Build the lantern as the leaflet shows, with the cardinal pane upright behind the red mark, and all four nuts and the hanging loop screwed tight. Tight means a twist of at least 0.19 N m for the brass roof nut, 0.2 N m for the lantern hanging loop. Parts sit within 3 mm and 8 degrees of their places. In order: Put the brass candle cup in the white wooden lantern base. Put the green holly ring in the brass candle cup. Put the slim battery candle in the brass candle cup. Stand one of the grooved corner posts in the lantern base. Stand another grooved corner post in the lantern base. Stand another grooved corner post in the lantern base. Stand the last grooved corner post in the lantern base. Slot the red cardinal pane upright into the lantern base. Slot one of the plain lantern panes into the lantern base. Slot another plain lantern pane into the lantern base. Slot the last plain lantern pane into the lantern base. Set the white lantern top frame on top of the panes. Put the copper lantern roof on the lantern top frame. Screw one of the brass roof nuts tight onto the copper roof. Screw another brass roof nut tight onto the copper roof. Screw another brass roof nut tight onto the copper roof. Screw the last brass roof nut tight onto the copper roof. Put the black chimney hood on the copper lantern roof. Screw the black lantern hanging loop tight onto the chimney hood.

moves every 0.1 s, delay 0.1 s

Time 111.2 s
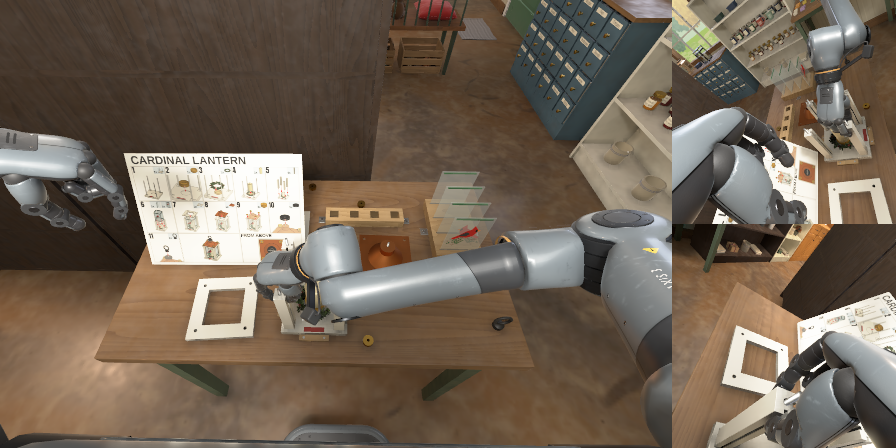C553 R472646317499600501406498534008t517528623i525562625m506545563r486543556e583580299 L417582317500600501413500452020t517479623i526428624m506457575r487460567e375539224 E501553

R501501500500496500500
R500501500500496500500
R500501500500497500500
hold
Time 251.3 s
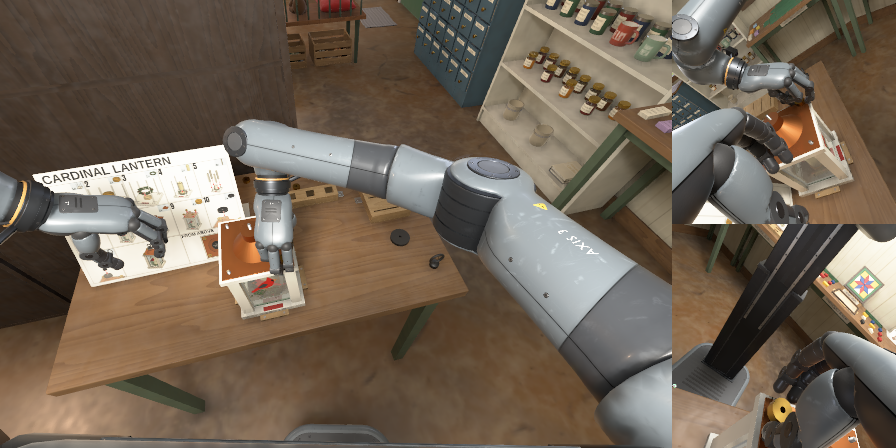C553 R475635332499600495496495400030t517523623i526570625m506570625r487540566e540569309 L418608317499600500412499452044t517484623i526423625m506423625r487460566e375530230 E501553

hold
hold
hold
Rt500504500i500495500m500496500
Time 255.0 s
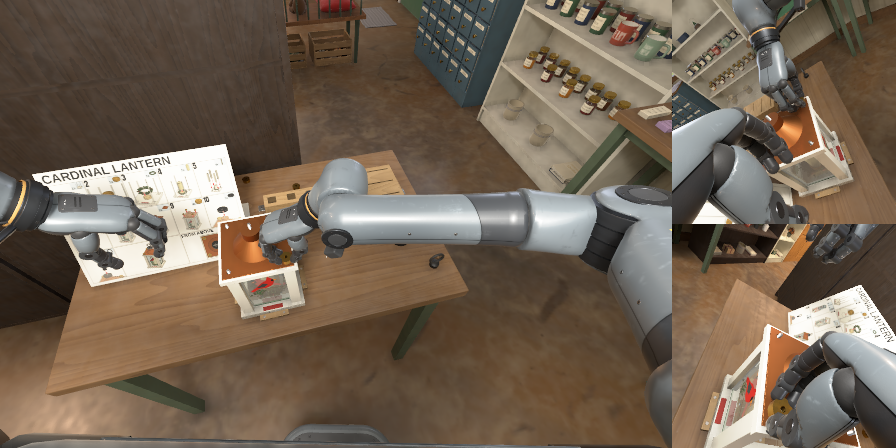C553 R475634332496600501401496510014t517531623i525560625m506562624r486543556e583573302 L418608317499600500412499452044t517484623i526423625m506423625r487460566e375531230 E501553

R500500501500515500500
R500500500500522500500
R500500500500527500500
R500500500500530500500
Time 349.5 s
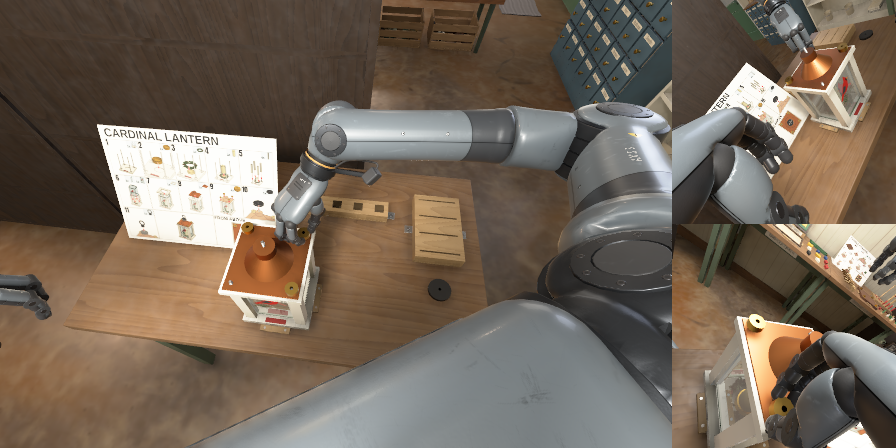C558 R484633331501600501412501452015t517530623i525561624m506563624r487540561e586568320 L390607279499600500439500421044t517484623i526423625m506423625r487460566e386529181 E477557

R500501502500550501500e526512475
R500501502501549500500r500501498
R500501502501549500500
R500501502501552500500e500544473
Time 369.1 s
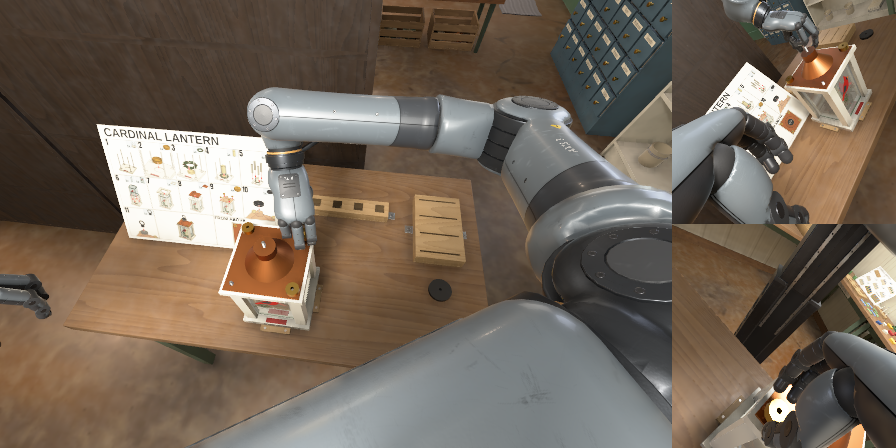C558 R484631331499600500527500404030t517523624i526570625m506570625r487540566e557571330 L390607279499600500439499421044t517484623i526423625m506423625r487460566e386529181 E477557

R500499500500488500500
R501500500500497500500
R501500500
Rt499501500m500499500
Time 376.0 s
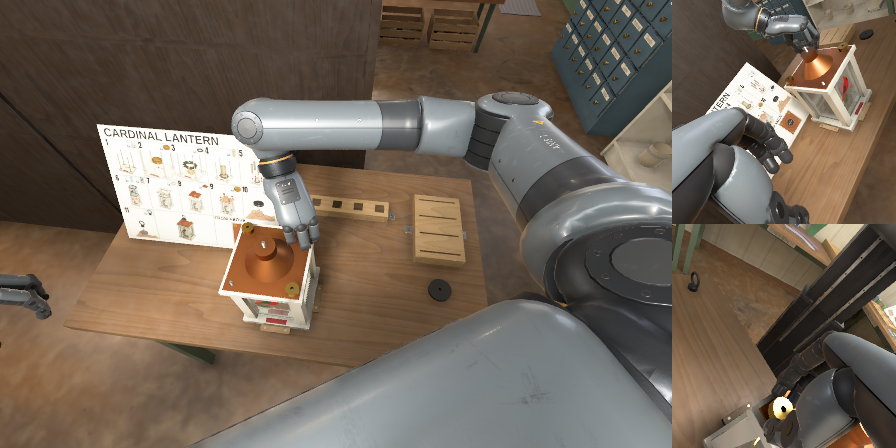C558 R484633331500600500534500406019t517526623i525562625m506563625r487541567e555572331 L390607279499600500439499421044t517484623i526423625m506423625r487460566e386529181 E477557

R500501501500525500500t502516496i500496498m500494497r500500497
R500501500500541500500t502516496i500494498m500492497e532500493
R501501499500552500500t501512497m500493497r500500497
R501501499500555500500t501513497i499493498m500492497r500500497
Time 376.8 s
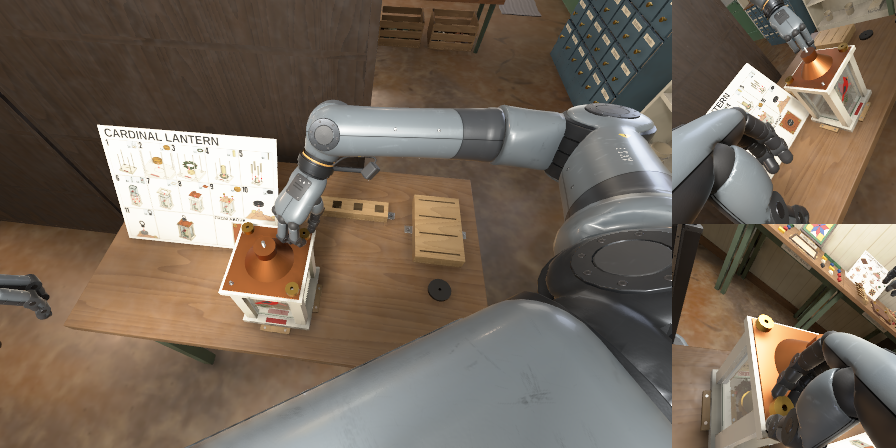C558 R484634331501600500417501444016t517531623i525562624m506563624r487541561e586569320 L390607279499600500439500421044t517484623i526423625m506423625r487460566e386529182 E477557

R500502502501550501500r500501497e527513474
R500502502500549501500
R501503502500549500500
R500503502501551500500e500545471
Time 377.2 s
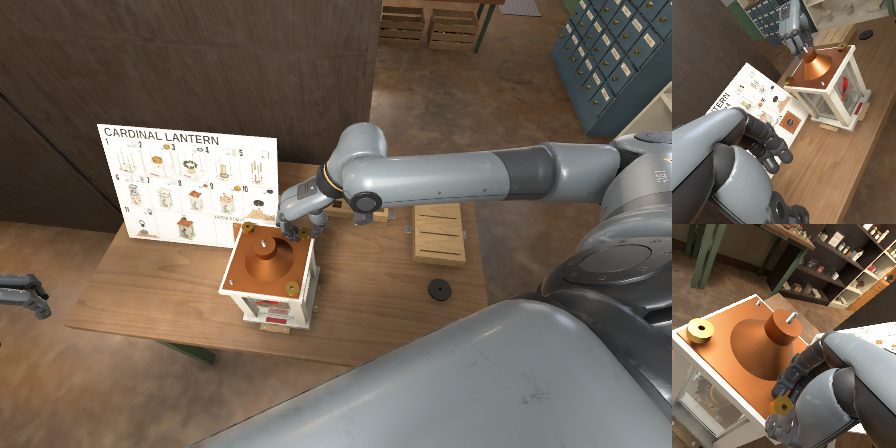C558 R484633331501600500401501515016t517531623i525562624m506563624r487542558e595577309 L390606279499600500439500421044t517484623i526423625m506423625r487460566e386529181 E477557

R501503503501555500500r500501499
R501503503501557499500
R502503503501557499500
R502503503501549499500e460540488
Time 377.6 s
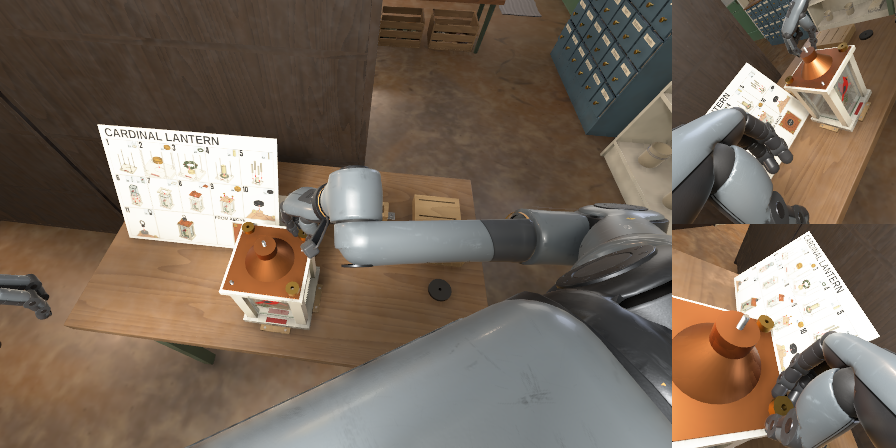C558 R484634331500600500451500587016t518530623i525562624m506563624r486543557e585600298 L390607279499600500439500421044t517484623i526423625m506423625r487460566e386529182 E477557

R502503503500539499500
R503502503500524498500
R503502502
R503502502501502499500
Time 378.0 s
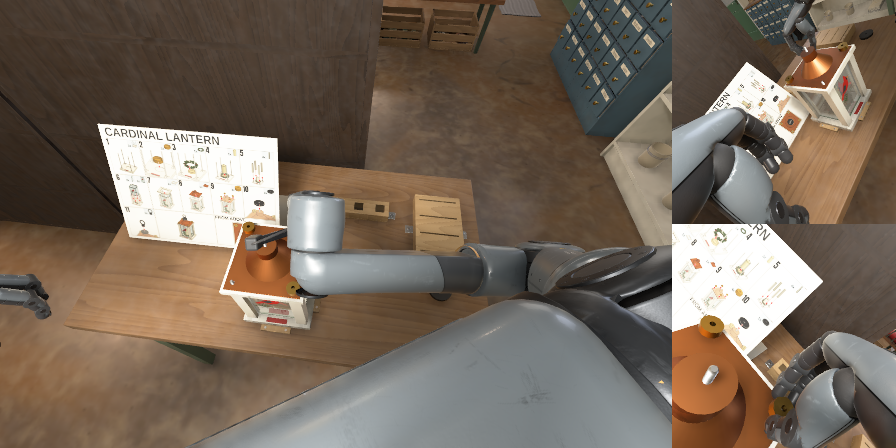C558 R484634331500600499487500599016t518530623i525561624m506562624r486543556e575608296 L390607279499600500439500421044t517484623i526423625m506423625r487460566e387529181 E477557

hold
hold
R503501502500498498500t500512497i500496499m500495498
R503500502500493498500t500505499i500498499m500498499
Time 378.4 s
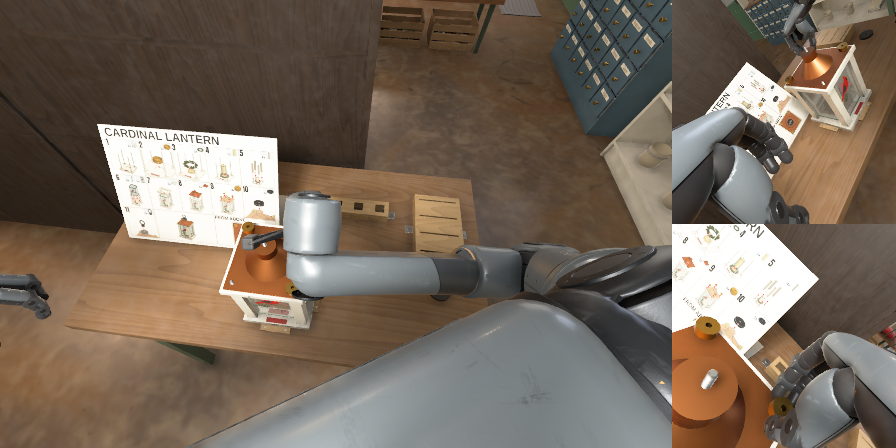C558 R484634331500600500487500599016t518530623i525561624m506562624r486543556e575607296 L390607279499600500439500421044t517484623i526423625m506423625r487460566e387529181 E477557

R503497502500480499500t500499500i500501500m500501500
R503494501500467500500t500499500e533473510
R503494501500456500500t499499500i500502500m500502500
R502495500500448500500t499499500i500502500m500503500
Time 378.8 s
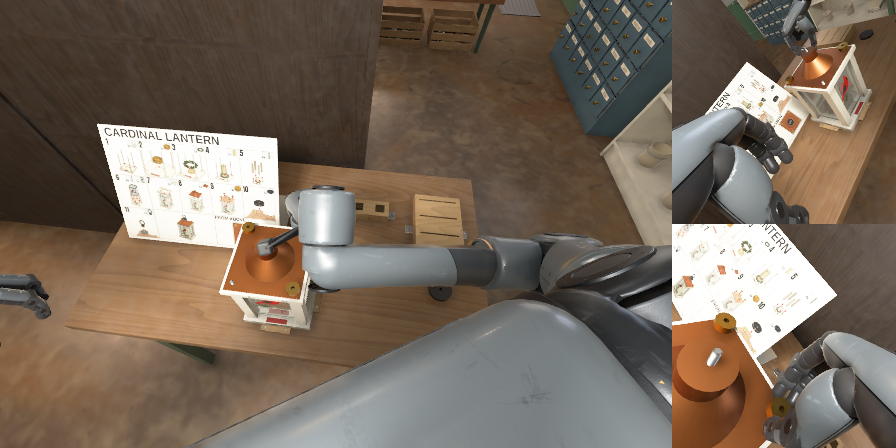C558 R484632331501600500445501584020t518527623i525564625m506563624r486543556e586597300 L390607279499600500439499421044t517484623i526423625m506423625r487460566e386529181 E477557

R500497499500445500500t500496500i500503500m500505500 L500500499
R500498499500446500500t500498500
R500499500500448501500
R500499501500450501500t500499500i500502500m500502500r500499504
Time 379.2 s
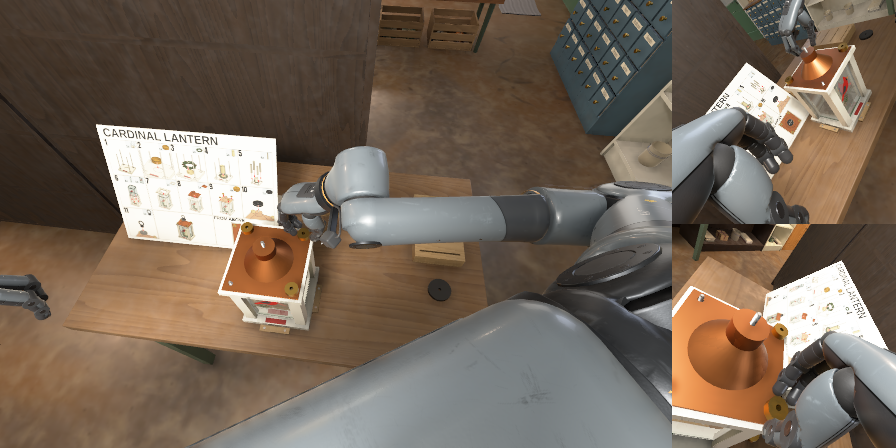C558 R484631331502600500404502528026t518525623i525567625m506568624r486543556e594577309 L390607278499600500439499421044t517484623i526423625m506423625r487460566e386529181 E477557

R501500502500450500500i500502500m500502500r500499505
R500499502500449500500t499499500i500502500r500499505
R500498501499448501500r500499506
R499498500499446501500i500501500r500499505
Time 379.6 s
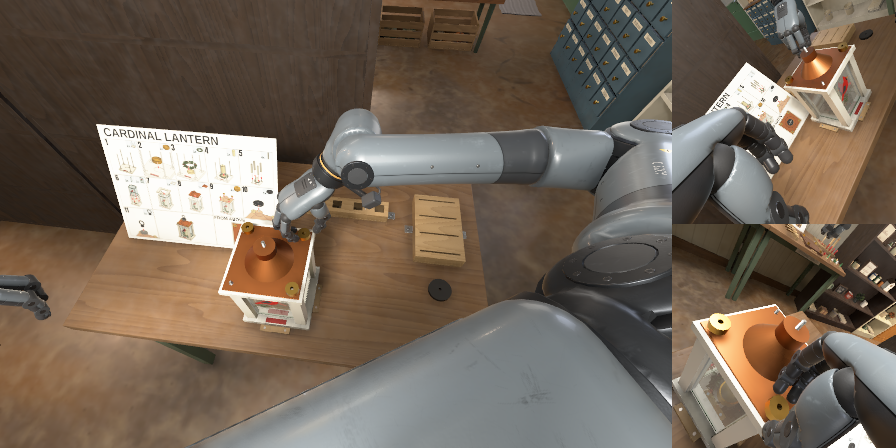C558 R484631331501600501410502456029t517524623i526569625m506570624r487541561e586570319 L390607278499600500439499421044t517484623i526423625m506423625r487460566e386529181 E477557

R499498499499445500500r500499504 L500500500
R500499499499445499500
R500499500500445500500r500500501
R499499500500445500500 L500500500
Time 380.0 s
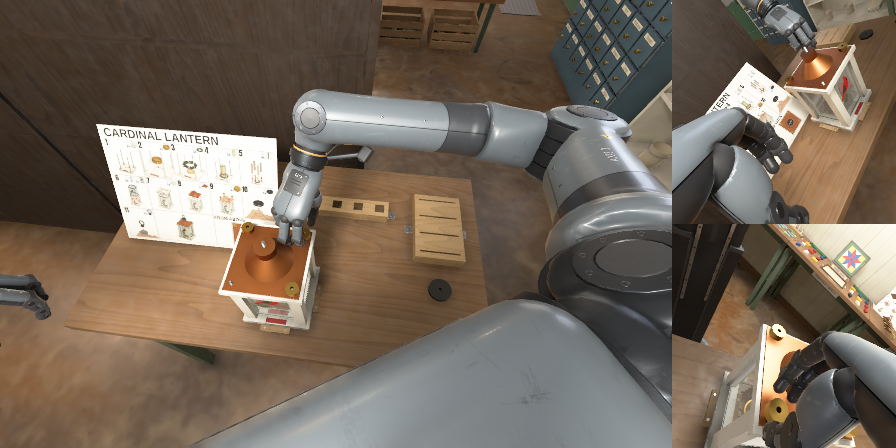C558 R484631331500600500469500405029t517524623i526570625m506570624r487540566e568573327 L390607278499600500439499421044t517484623i526423625m506423625r487460566e386529181 E477557

R499499500500451499500
R500499500500460499500e468487511
R500500500500474499500
Re491491504
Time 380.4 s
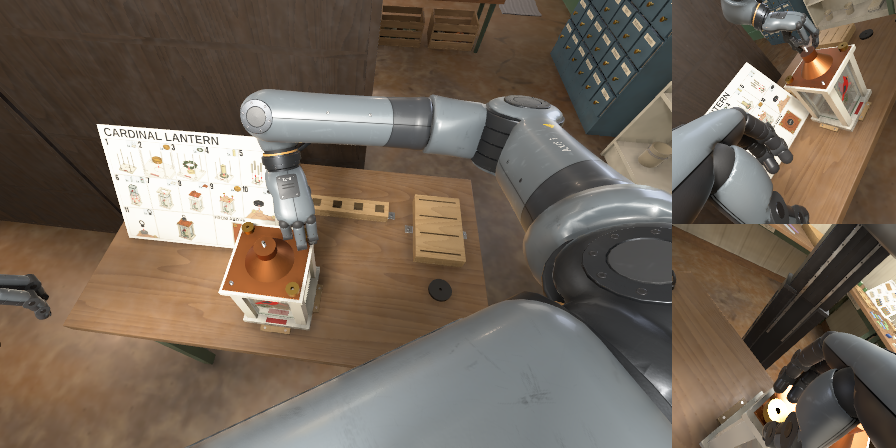C558 R484630331499600500533500406029t517524623i526570625m506570624r487540566e555570331 L390607278499600500439499421044t517484623i526423625m506423625r487460566e387529181 E477557

R501500500
hold
hold
hold
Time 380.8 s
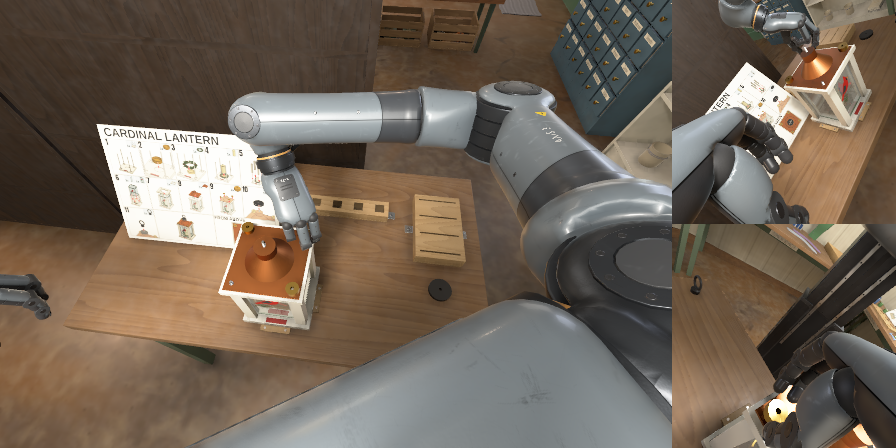C558 R484631331500600500537500407029t517524623i526570625m506570624r487540566e554569332 L390607278499600500439499421044t517484623i526423625m506423625r487460566e386529181 E477557

R500503500t500504500i500496500m500497500
R500506499t500505500i500495500m500496500
R500506499m500496500
R500503500501501501500t500504500i500495500m500496500
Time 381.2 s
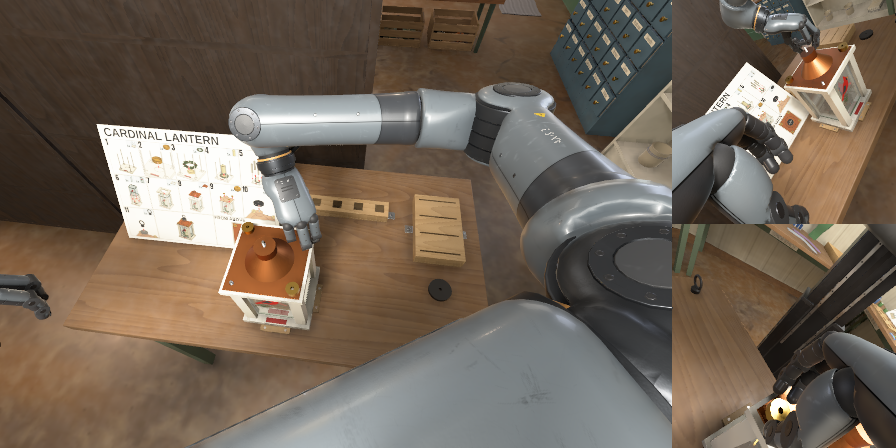C558 R484632331500600500537500407022t517527624i525566625m506566624r487540566e554570331 L390607278499600500439499421044t517484623i526423625m506423625r487460566e386529181 E477557

R500501500501502501500t500499500i500495500m500496500
R500500500500505500500t500498500i500495500m500496500
R500500499500511500500i500500499m500495500
R500501500500519500500t501506499i500497499m500499499
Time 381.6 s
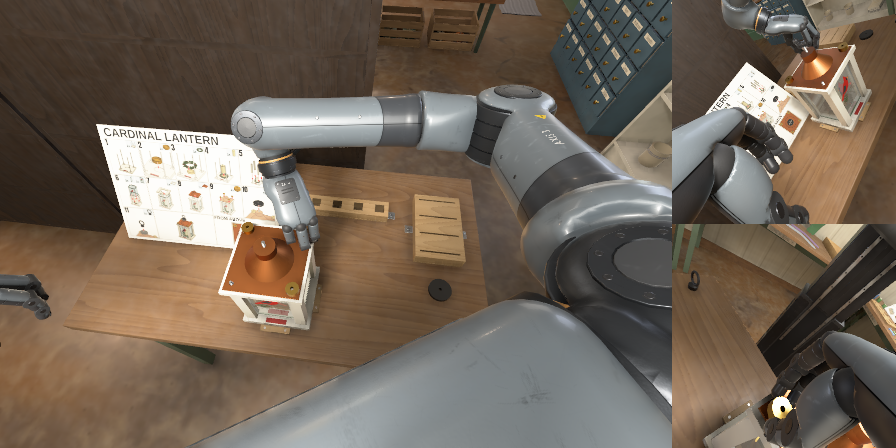C558 R484633331500600500531500405020t517526624i525563625m506563625r487540566e556570331 L390607278499600500439499421044t517484623i526423625m506423625r487460566e386529181 E477557

R500501500500534500500t501513497i500495498m500497498r500500497
R501501501500549500500t502518495i499492498m500495497
R501501500500556501500t501515496m500493497e548496486
R501501500500557501500r500500497
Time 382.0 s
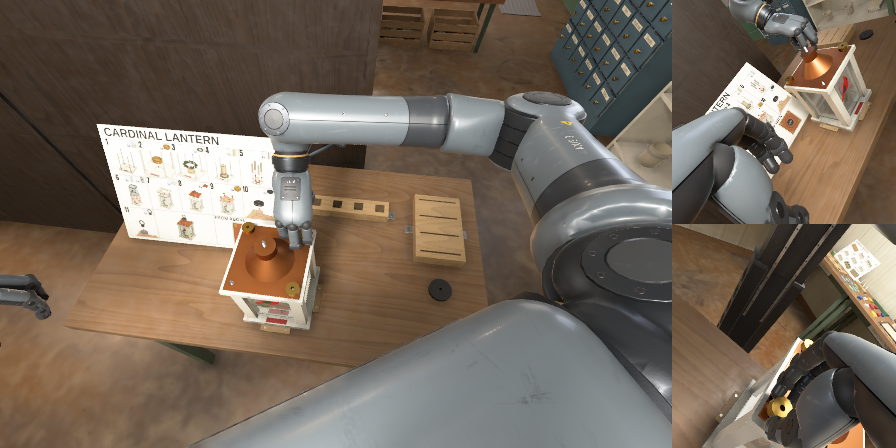C558 R484633331500600501474501403016t517530623i525562624m506563624r487540564e571570327 L390607278499600500439499421044t517484623i526423625m506423625r487460566e386529181 E477557

R501501500500557500500t502513497i499492498r500500497
R500501500500556500500m500492497
R500502501500553501500r500500497
R501502501500549501500e528505477
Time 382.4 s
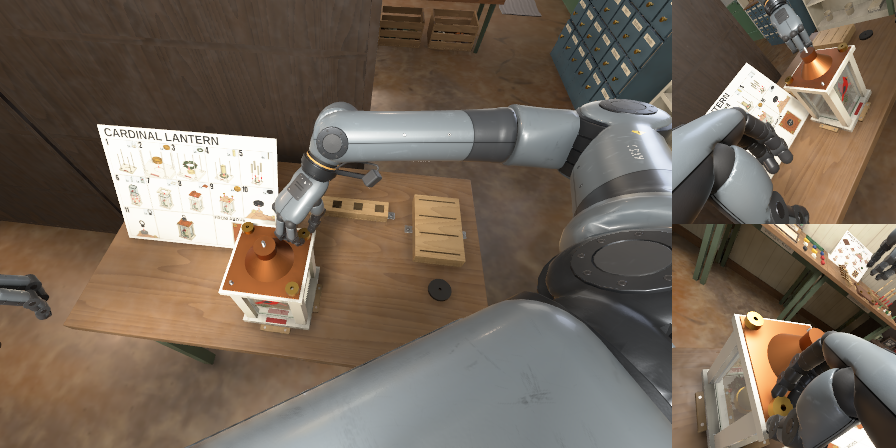C558 R484633331502600501411502455016t516530623i525562625m506563624r487540561e588567319 L390607279499600500439500421044t517484623i526423625m506423625r487460566e386529181 E477557

R501502501500547501500e523519474
R501502501501547501500i499492497m500493497r500501498
R500502501501546500500
R500502501501541500500
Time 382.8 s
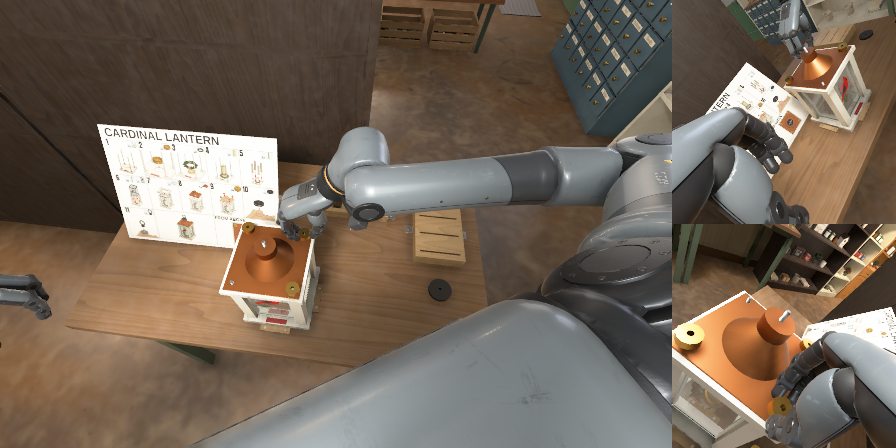C558 R484634331501600500403501524016t517530623i525562624m506563624r487541558e595578308 L390607279499600500439500421044t517484623i526423625m506423625r487460566e386529181 E477557

R501502502501532500500r500501499
R501501502501517500500
hold
hold
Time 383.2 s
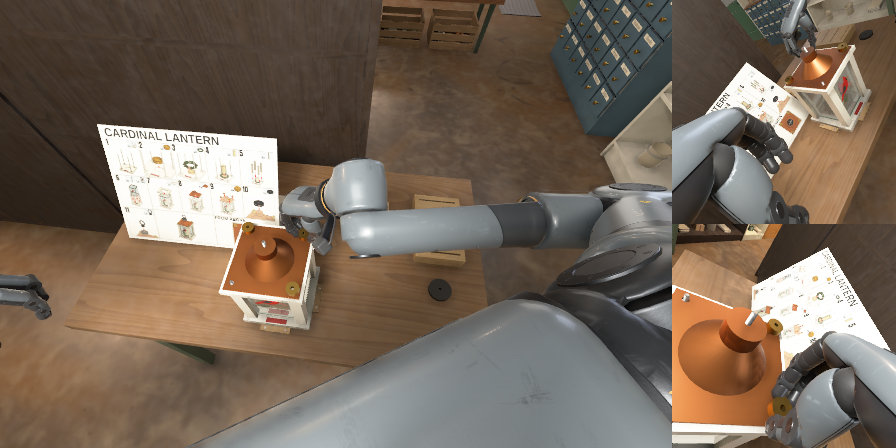C558 R484634331500600500418500558016t517530623i525562624m506563624r487542557e594586304 L390607279499600500439500421044t517484623i526423625m506423625r487460566e386529181 E477557

R502501501501498501500t501512496m500494498r500501499
R502499501502493502500t501505499i500497499m500497499
R502497501502480502500t500499500i500501500m500501500r500499500
R501494501501467501500r500499501
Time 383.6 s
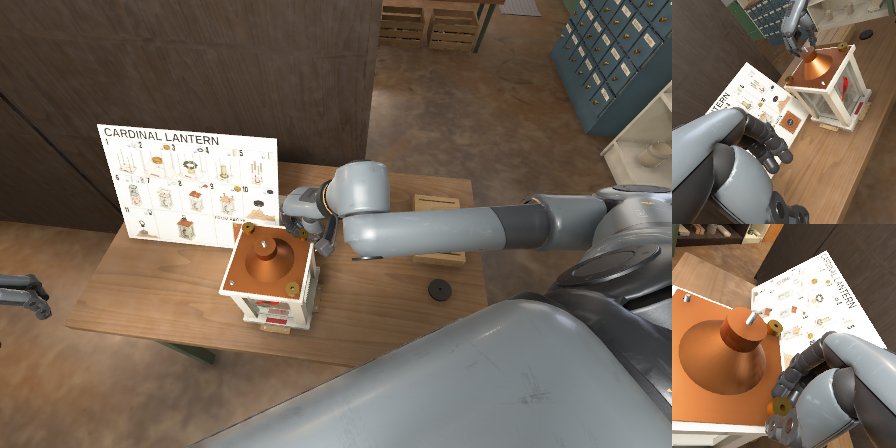C558 R484633331498600502414498551017t517530623i525563624m506563624r486543556e596582305 L390607278499600500439499421044t517484623i526423625m506423625r487460566e386529181 E477557

R501494501500460500500t499498500i500501500m500502500
R501495501500457500500t499498500i500501500m500502500
R501497502500456500500t500496500i500503500m500504500
R500498501500455500500t500496500i500505500m500504500r500499504
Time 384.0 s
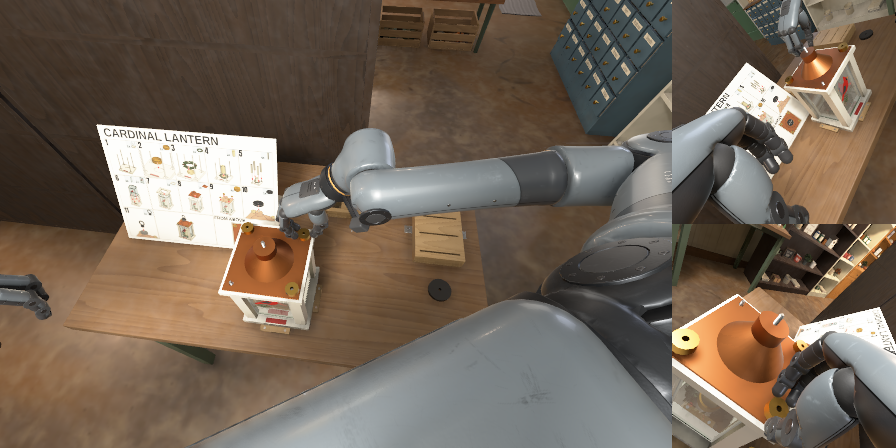C558 R484631331497600501400498494022t517527623i525565625m506565624r487542557e593566315 L390607278499600500439499421044t517484623i526423625m506423625r487460566e386529181 E477557

R499499500499453501500r500498506
R499498499499450501500m500502500r500498506
R499498499499448500500r500499505
R499499500500447500500r500500504
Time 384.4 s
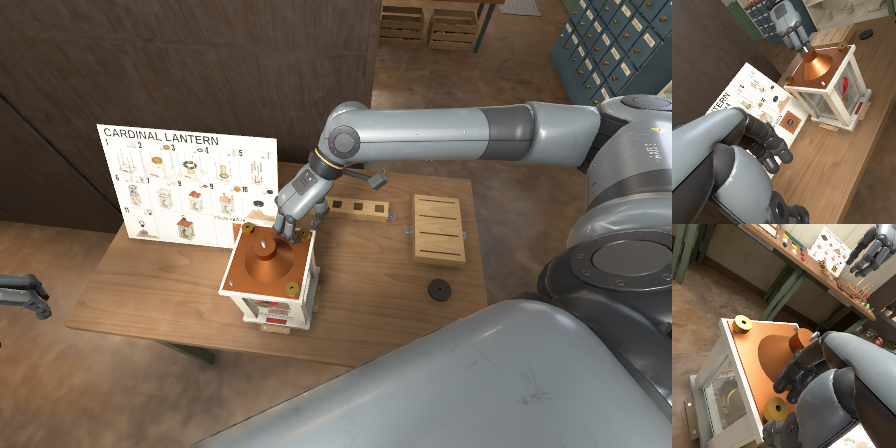C558 R484631331497600499428497431029t517524623i526570625m506569624r487540563e580568324 L390607278499600500439499421044t517484623i526423625m506423625r487460566e386529181 E477557

R498499500500446500500
R499499499500446499500
R499500500500450499500
R500504500500457499500
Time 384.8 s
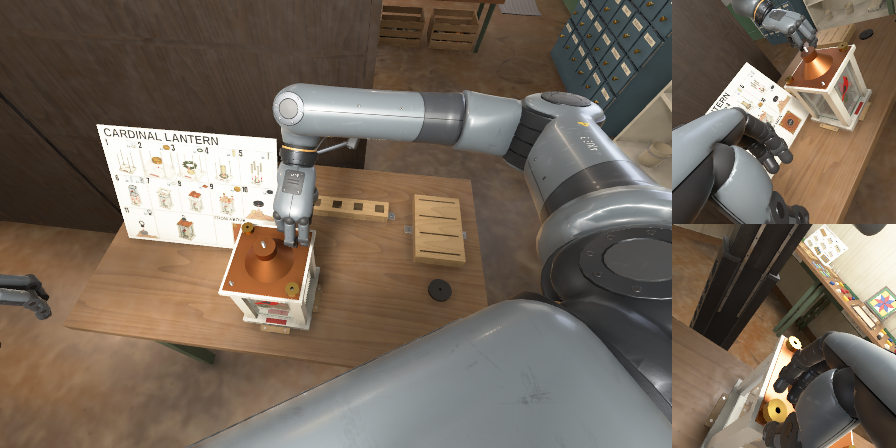C558 R484631331499600497497497400030t517524623i526570625m506569624r487540566e561571330 L390607278499600500439499421044t517484623i526423625m506423625r487460566e386529181 E477557

R500506500500467499500
R500505499500481499500
R500503500500491500500
R500501500
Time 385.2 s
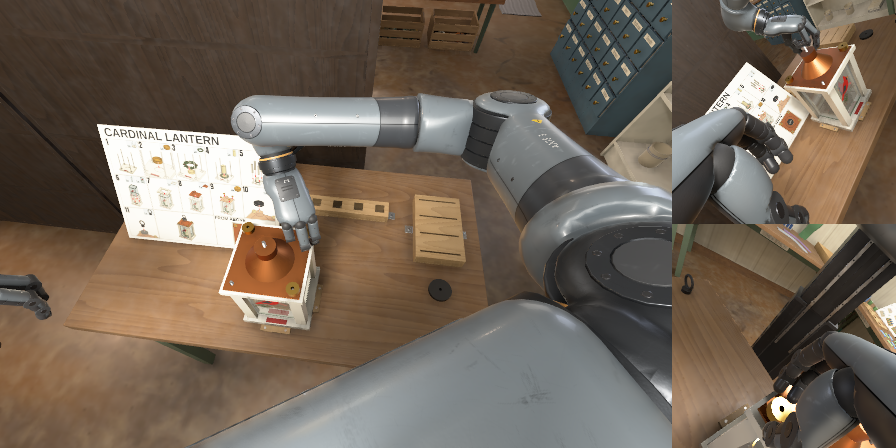C558 R484633331501600496536496407030t517524623i526570625m506569624r487540566e553572331 L390607278499600500439499421044t517484623i526423625m506423625r487460566e386529181 E477557

hold
hold
Rt500504500i500495500m500496500e500494502
R501500499500500499500t500505500
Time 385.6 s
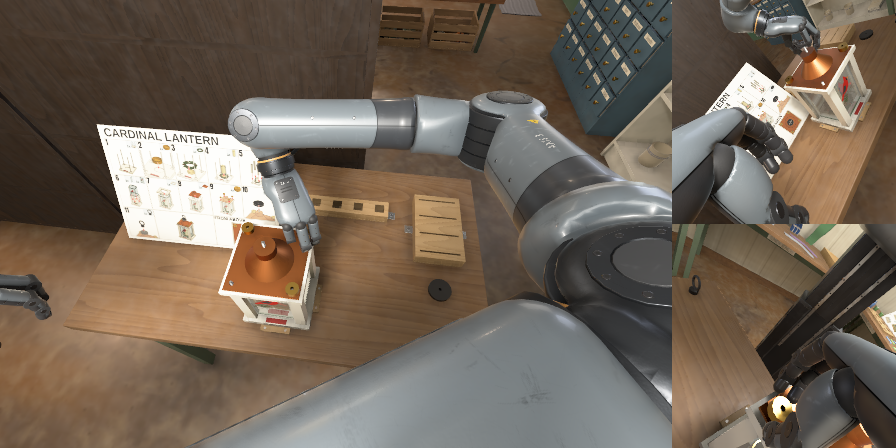C558 R484633331501600496537496407029t517524623i526570625m506569624r487540566e553571331 L390607278499600500439499421044t517484623i526423625m506423625r487460566e386529181 E477557

Ri499494500m500496500e499494502
Rt500504500i499494500m500496500
Rt500499500i499494500m500496501
R500500500500501500500i499494500m500496501e500493502
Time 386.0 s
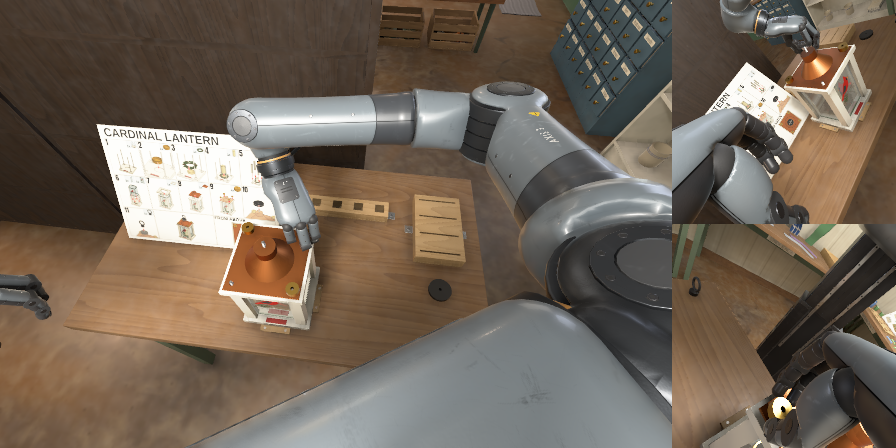C558 R484633331501600496537496407019t517528624i525562625m506564624r487540566e552569332 L390607278499600500439499421044t517484623i526423625m506423625r487460566e386529181 E477557

R500499500500503500500t500501500i500498500m500501500
R500499500500505500500t501517496i499492497m500494497r500500499
R500500500500510500500t503531489i499485494m500487493r500500497
R500500500500518500500t505540481i498479490m500482490
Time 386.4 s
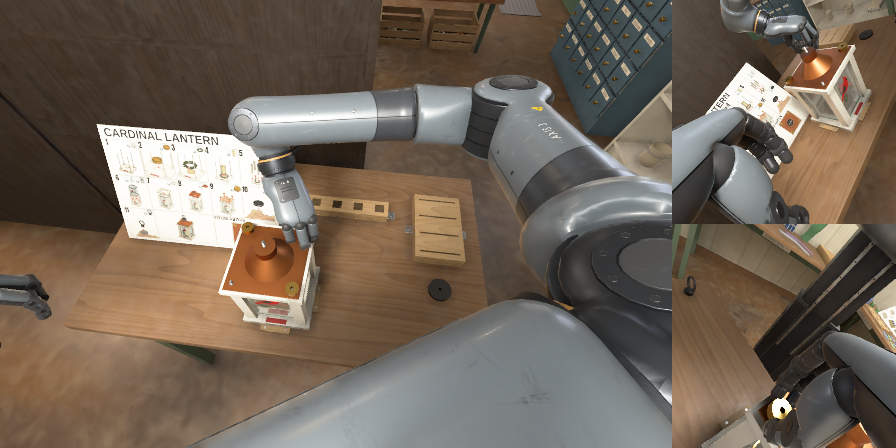C558 R484633331501600496532496405016t516529624i525560625m506562624r487540566e554567332 L390607278499600500439499421044t517484623i526423625m506423625r487460566e386529181 E477557

R500500500500529501500m500482491r500500497
R500500499500537501500t506538482i498479491m500481491r500500497
R500500499500541500500
R499500499499540500500r500500497
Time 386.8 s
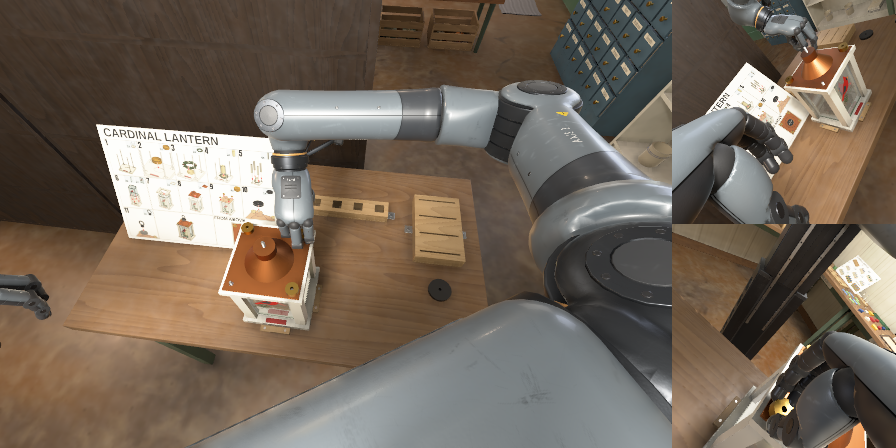C558 R484633331500600497486497401014t516531623i525559624m506562624r487540562e566568329 L390607278499600500439499421044t517484623i526423625m506423625r487460566e386529181 E477557

R499500500499530500500
R499500500500520501500r500500497
R499500500500510501500
R499500501500503500500
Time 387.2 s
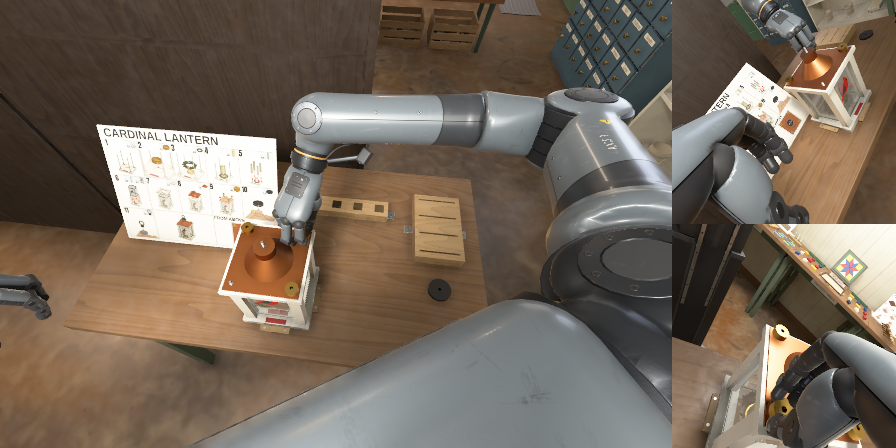C558 R484633331498600497448496415014t516531623i525559625m506562624r487540559e575568326 L390607278499600500439499421044t517484623i526423625m506423625r487460566e386529181 E477557

R499500501r500501499
R500500501
hold
Rt507538482r500501499
hold
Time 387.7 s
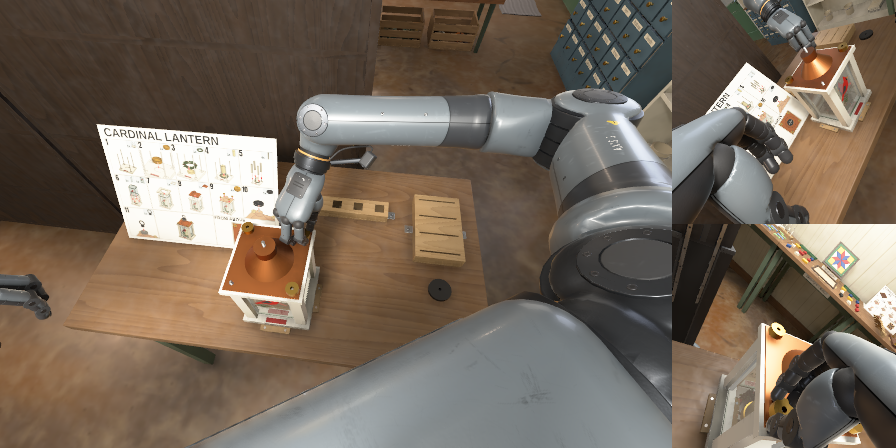C558 R484633331498600497447496415014t516531623i525559625m506563624r487542557e575568326 L390607278499600500439499421044t517484623i526423625m506423625r487460566e386529181 E477557

hold
hold
hold
hold
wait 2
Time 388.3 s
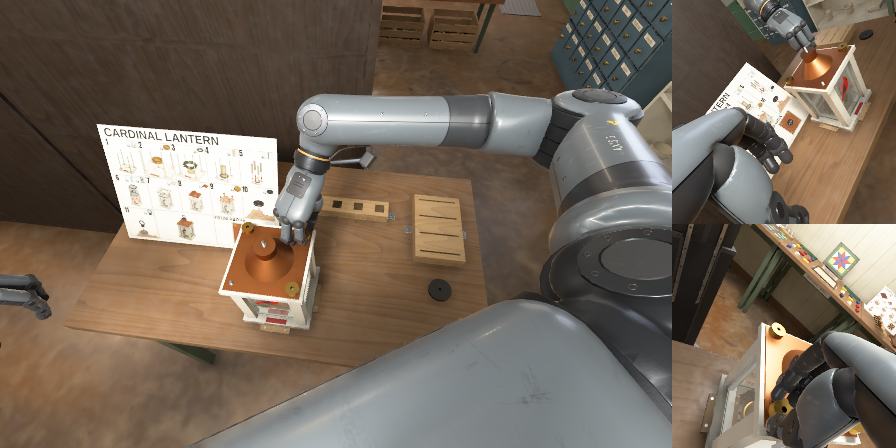C558 R484633331498600497447496415014t516531623i525559625m506563624r487542557e575568326 L390607278499600500439499421044t517484623i526423625m506423625r487460566e386529181 E477557

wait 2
R500500501500506500500
R500500501500514500500
R500500501500522500500
R500500501500528500500
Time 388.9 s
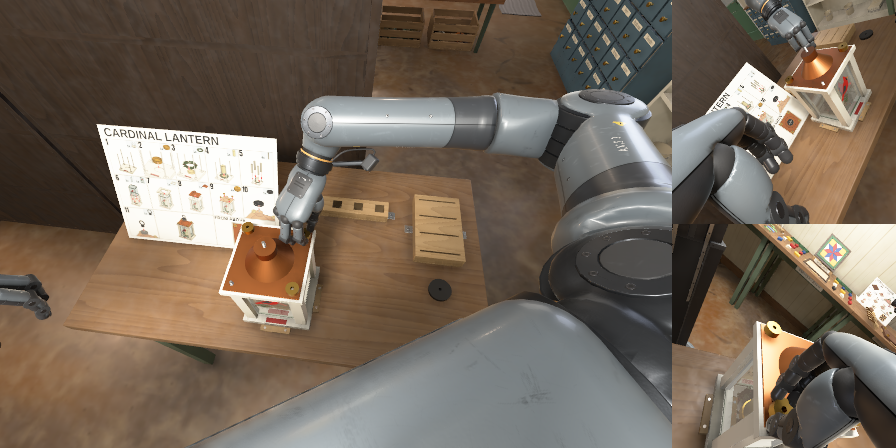C558 R484633331498600497436496423014t516531623i525560625m506563624r487542557e580567324 L390607278499600500439499421044t517484623i526423625m506423625r487460566e386529181 E477557

R500500501500530500500
R500500501500530500500
R500501501501525500500
R501500502501518500500
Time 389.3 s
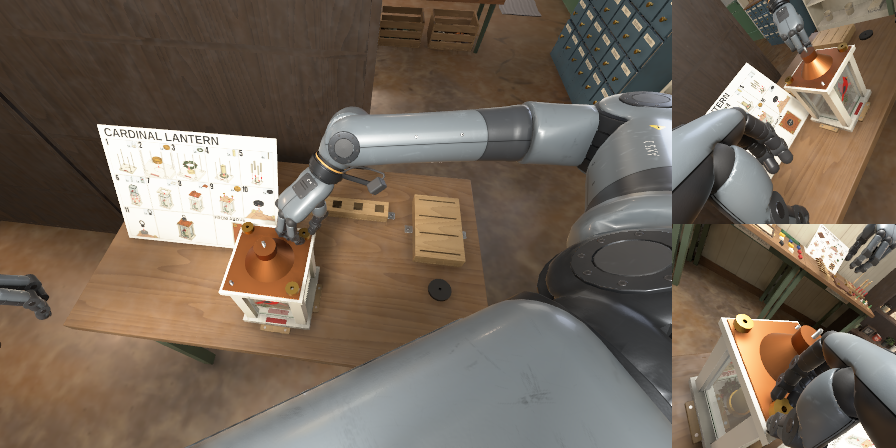C558 R484633331497600498410497457014t516531623i525560625m506563624r487542557e589564319 L390607279499600500439500421044t517484623i526423625m506423625r487460566e386529181 E477557

R501500502500510501500
hold
hold
R500501502500506499500
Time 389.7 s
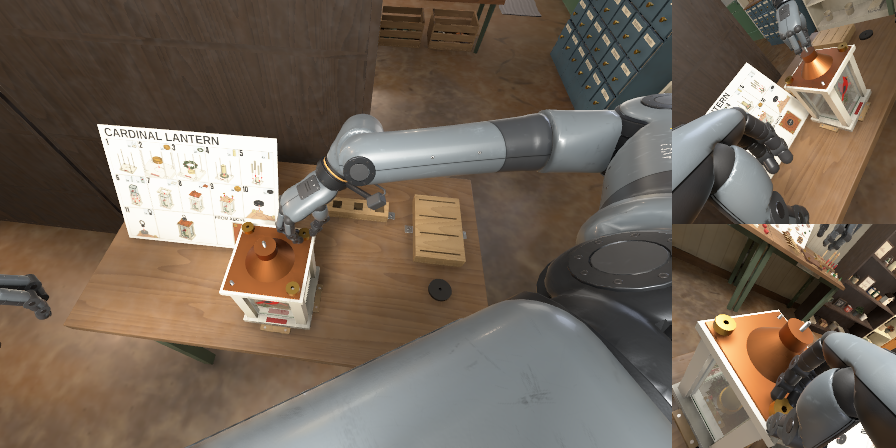C558 R484633331496600499405496469014t516531623i525560625m506563624r487542557e591564318 L390607279499600500439500421044t517484623i526423625m506423625r487460566e386529181 E477557

R500501502500514499500
R501501502501522500500
R501501502501528500500
R501501502500530500500
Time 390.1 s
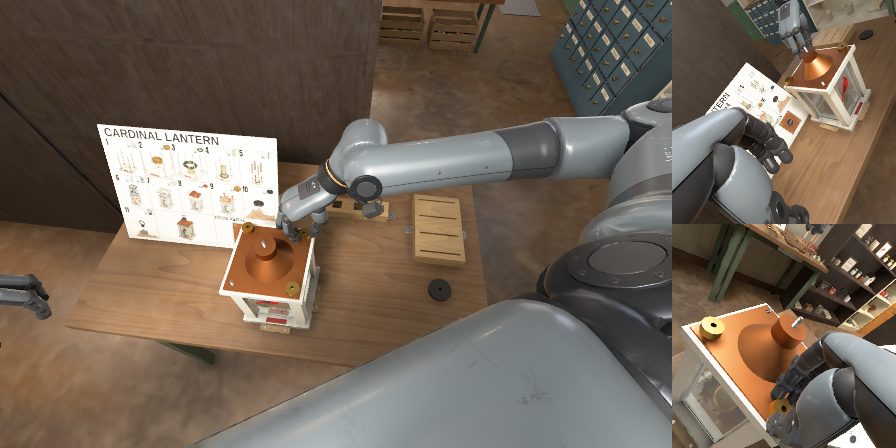C558 R484633331496600500400496493014t516531623i525560625m506563624r487542557e594565314 L390607279499600500439500421044t517484623i526423625m506423625r487460566e386529181 E477557

R501501502500530500500
R501501502500525500500
R501500503501518500500
R501500503501510500500t508537482m500480490r500501499
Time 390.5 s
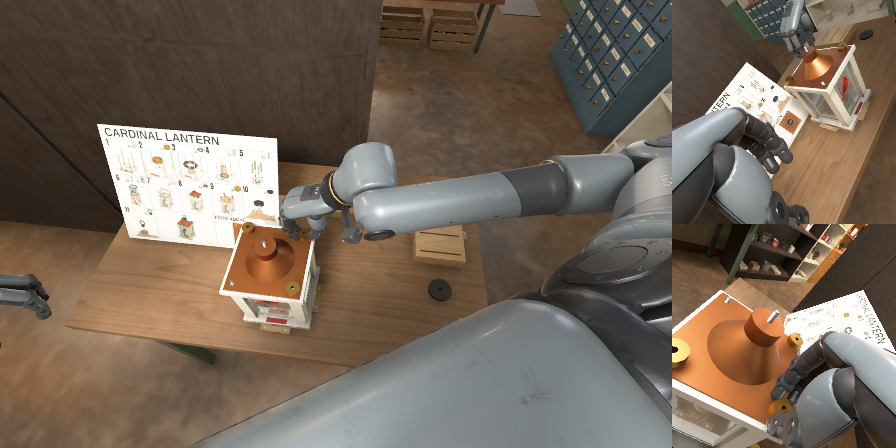C558 R484633330496600501405496532014t516531623i525560625m506563624r487542557e597574309 L390607279499600500439500421044t517484623i526423625m506423625r487460566e386529181 E477557

hold
hold
R502501503500507499500
R502501502500515499500
